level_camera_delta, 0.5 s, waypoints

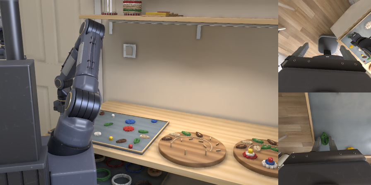R -361 558 1308, 0 100 0, 94 0 -35, 26. L -593 291 1270, 0 100 0, 97 0 23, 110. Base. Camera 582, 0 28 96, 100 -2 0

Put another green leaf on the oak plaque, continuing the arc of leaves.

R525454495500500500494 L500500500 B500500500
